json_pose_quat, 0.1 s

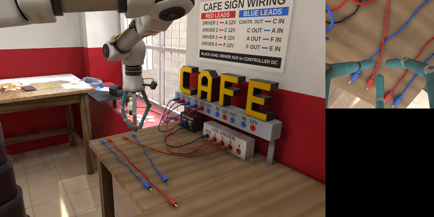R 478 -11 75, 1 0 -100, -100 0 -1, 24, tips 0 -18 200, 16 9 200, -16 9 200. Base. Camera 54 -809 433, 54 78 -30, 82 -57 0
{"arm": {"position": [0.478, -0.011, 0.075], "rotation": [0.001, -0.706, 0.708, -0.004], "gripper": 0.024, "thumb": [0.000, -0.018, 0.200], "index": [0.016, 0.009, 0.200], "middle": [-0.016, 0.009, 0.200]}, "base": [0.000, 0.000, 0.000]}

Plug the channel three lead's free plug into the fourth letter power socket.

{"arm": {"position": [0.463, 0.026, 0.051], "rotation": [0.000, -0.748, 0.664, 0.001], "thumb": [0.000, -0.018, 0.199], "index": [0.015, 0.009, 0.200], "middle": [-0.016, 0.010, 0.200]}}
